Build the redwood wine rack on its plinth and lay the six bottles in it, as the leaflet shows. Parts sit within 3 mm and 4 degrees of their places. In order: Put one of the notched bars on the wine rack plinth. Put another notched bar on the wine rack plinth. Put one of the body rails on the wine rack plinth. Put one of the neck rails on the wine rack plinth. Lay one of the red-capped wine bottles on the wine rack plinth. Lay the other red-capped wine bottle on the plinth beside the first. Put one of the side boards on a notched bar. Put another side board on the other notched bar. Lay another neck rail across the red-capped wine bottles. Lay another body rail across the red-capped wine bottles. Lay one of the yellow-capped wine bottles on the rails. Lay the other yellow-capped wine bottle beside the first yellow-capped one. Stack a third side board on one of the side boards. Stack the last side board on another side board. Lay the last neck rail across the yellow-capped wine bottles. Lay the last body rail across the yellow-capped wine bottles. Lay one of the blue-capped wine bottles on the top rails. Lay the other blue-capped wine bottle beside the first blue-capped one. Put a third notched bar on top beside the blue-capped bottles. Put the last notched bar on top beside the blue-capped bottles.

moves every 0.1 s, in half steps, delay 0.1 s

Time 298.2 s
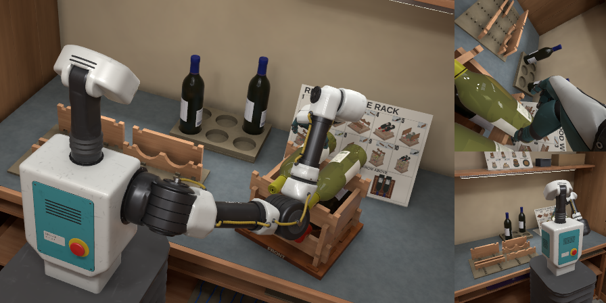C538 R586741589521593531420498561054t515499625i515594626m507543574r490540567l479539559e563747514

R478478519498536518500t500510500i500490500
R477476520498538518500t500510500i500490500
R476476522498538518500t500509500i500490500
R478476522496536517500t500509500i500488500
R482478519498530513500t500509500i500488500
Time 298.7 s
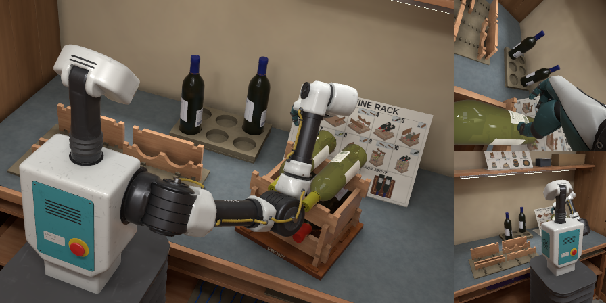C538 R582737593515596524442489581032t515514625i515578626m507543574r490540567l479539559e560748518

R486484514499520509500t500509500i500493500
R491490506499510504500t500500499i500496499
Rt501510498i502487497m500500499r500501498l500500499
Rt500505500i500498500m499500500r500500499l500500501
Rt500504500l500500501
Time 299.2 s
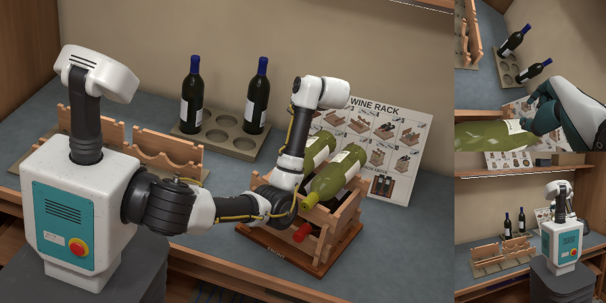C538 R580734596511597520456487589016t515523624i515564625m507543574r490540566l479539559e557748522

Rt500501500i499501500l500500501
Ri500502500 B496506504
Rt500501500i500502500 B489516511
B481528518
B474537524
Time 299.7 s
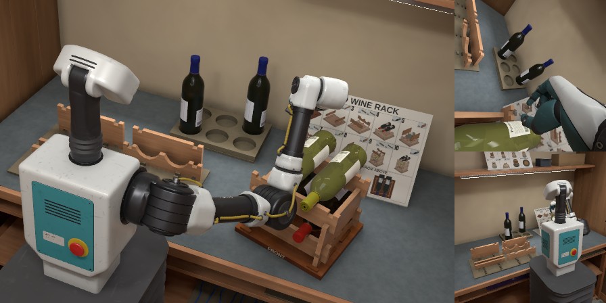C538 R577735597510597520455487588010t515528624i516564625m506543574r490540566l479539560e554748523

B470542527
B469543528
B470541527
B474535524
B481527518
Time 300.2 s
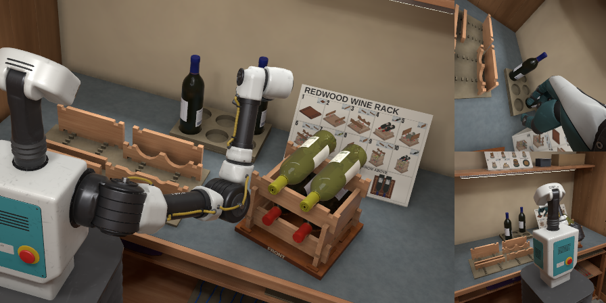C538 R539734600509597521446487583010t515529624i516565625m506543574r490540566l479539560e526748525

B489517511
hold
hold
hold
hold
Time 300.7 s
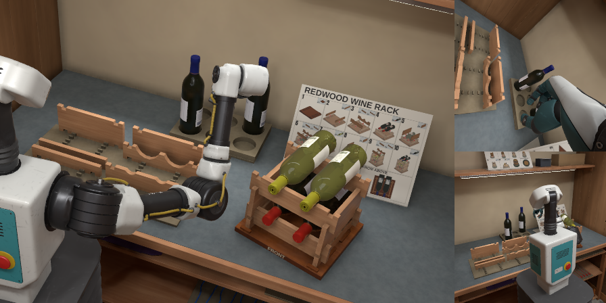C538 R526734601508597522443487581010t515529624i516565625m506543574r490540566l479539560e515748525

hold
hold
hold
hold
hold
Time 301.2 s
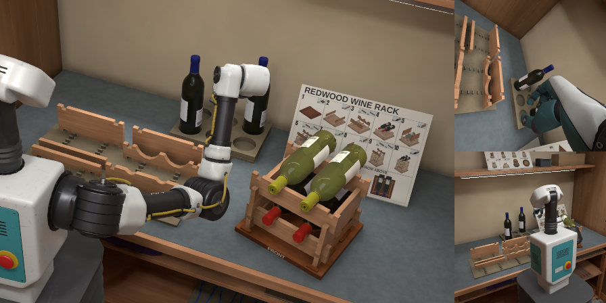C538 R526734601508597522443487581010t515529624i516565625m506543574r490540566l479539560e515748526

hold
hold
R489504505499504502500
R481512511499510504500
R470526523497518508500
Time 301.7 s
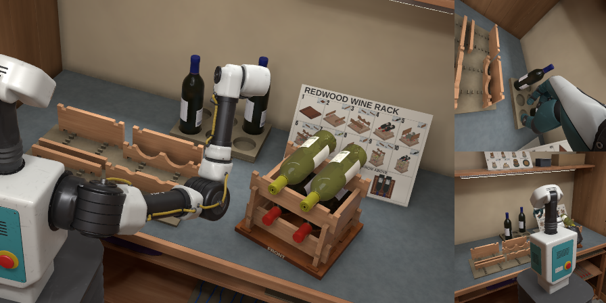C538 R526734602508597521444487582010t515529624i516565625m506543574r490540566l479539560e515748526

R460536531497524512500
R452546540496530514500
R447552544494532516500
R443554546494534516500
R442556547495536518500
